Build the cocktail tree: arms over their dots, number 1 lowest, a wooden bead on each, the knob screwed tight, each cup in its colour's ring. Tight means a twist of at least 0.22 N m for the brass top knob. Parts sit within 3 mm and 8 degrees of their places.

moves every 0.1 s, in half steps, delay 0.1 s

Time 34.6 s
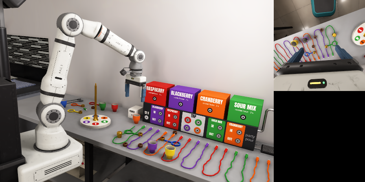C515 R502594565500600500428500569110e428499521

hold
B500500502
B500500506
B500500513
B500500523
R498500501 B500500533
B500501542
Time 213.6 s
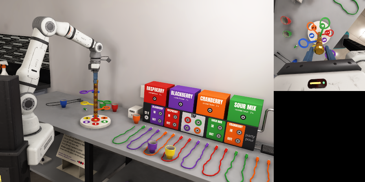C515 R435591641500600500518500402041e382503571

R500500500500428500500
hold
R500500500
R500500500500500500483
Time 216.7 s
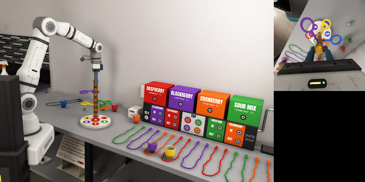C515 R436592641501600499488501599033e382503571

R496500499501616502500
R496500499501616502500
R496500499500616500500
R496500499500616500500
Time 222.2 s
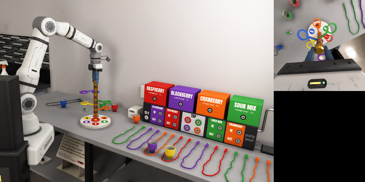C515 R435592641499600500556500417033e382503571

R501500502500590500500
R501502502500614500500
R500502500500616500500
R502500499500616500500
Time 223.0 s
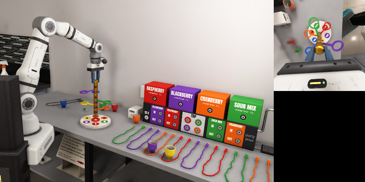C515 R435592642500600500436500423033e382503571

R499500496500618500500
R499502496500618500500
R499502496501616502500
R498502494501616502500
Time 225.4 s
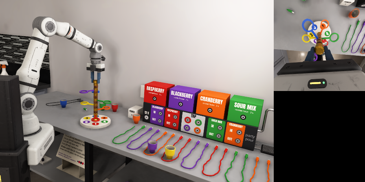C515 R435592641500600500594500466033e382503571

R499500503500500500508
hold
hold
R500500500500492500500
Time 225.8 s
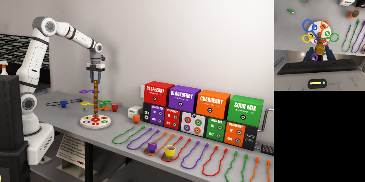C515 R435592641500600500594500466041e382503571

R500500500500454500500
R500500500500412500500
R500500500500390500500
R499500498500384500500
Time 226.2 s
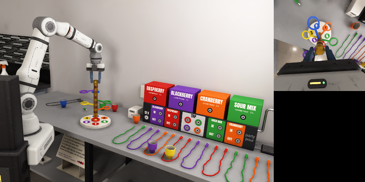C515 R435592641500600500600500505041e382503571

R499500498500384500500
R500500500500384500500
R500500500500384500500
R500500500500384500500
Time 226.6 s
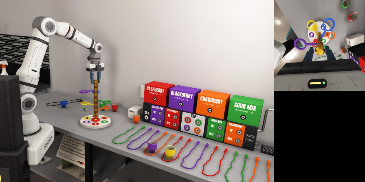C515 R435592641500600500566500575041e382503571

R500498500500384500500
R500498500500384500500
R500500500500384500500
R500500500500384500500
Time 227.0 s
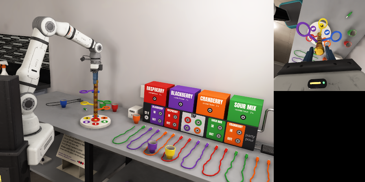C515 R435592641500600500491500600041e382503571

R500500500500384500500
R500500500499384498500
R500500500499384498500
R500500500500384500500
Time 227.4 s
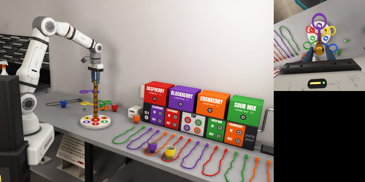C515 R435592641500600500422500563041e382503571

R500500500500384500500
R502500499500384500500
R500498500499382498500
R500498500499382498500
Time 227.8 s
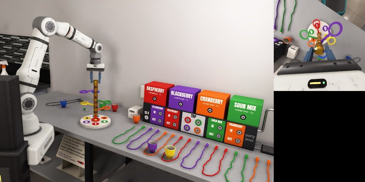C515 R435592641500600500401500487041e382503571

R500500500500384500500
R499500498500384500500
R500500500500384500500
R500500500500384500500
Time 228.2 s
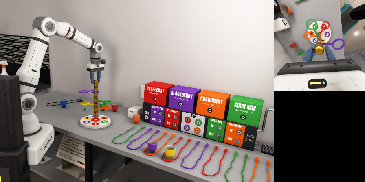C515 R435592641500600500441500419041e382503571

R500500500500384500500
R500500500500384500500
R500498500502384499500
R500500500502392499500
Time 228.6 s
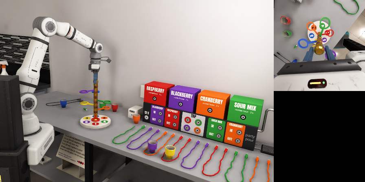C515 R435592641499600500518500402041e382503571

R500500500500428500500
hold
hold
R500498500500500500483
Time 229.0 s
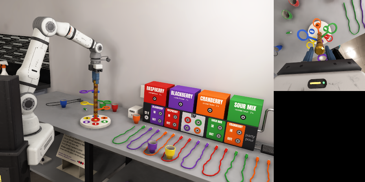C515 R435592641499600500556500417041e382503571

hold
hold
hold
hold
hold
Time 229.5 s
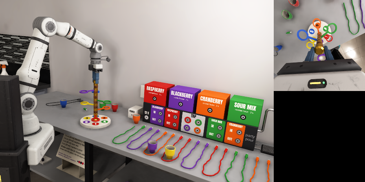C515 R435592641499600500556500417033e382503571

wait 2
R498500501502536499500
R498500501502572499500
R500500500500592500500
R500500500500592500500
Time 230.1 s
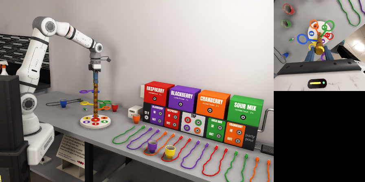C515 R435592641500600500528500404033e382503571

R500500500500592500500
R500500500500592500500
R499500498500592500500
R499500498500590500500
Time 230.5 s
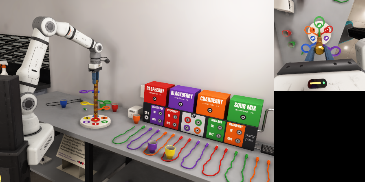C515 R435592641500600500465500406033e382503571

R499500498500576500500
R499500498501562502500
R499500498501552502500
R499500498500550500500
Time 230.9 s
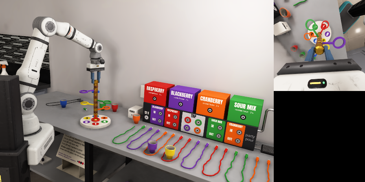C515 R435592642500600500424500435033e382503571

R499500498500550500500
R499500498500550500500
R499500496500550500500
R499500496500550500500
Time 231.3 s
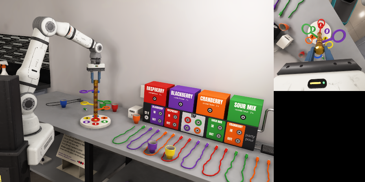C515 R435592642500600500407500465033e382503571

R499500496500550500500
R497500497500550500500
R497500497500550500500
R497500497500550500500
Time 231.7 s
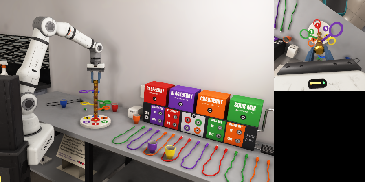C515 R435592642500600500400500499033e382503571

R497500497500548500500
R497500497500550500500
R497500497500550500500
R497500497500548500500
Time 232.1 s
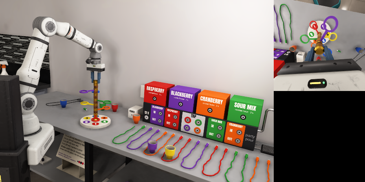C515 R435592642501600500406500533033e382503571

R497500497500536500500
R497500497500526500500
R497500497501518502500
R497500497501516502500
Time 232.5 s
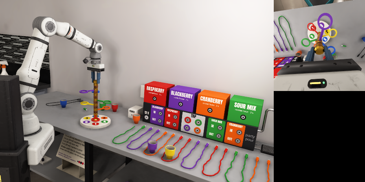C515 R435592642501600500416501554033e382503571

R499500498500500500500
hold
hold
hold
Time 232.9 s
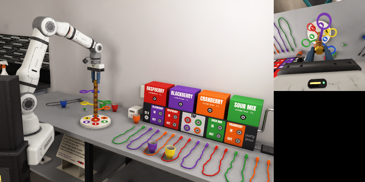C515 R435592642501600501417500556033e382503571

hold
R499498498500508500500
R499498498500520500500
R499498498500528500500
R499498498500530500500
R499500498500530500500
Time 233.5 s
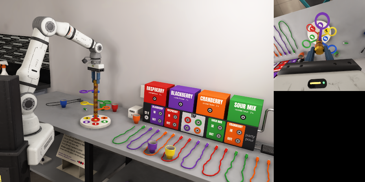C515 R435592641501600501423500564033e382503571

R499500498500530500500
R499500498500530500500
R500500500500530500500
R500500500500520500500
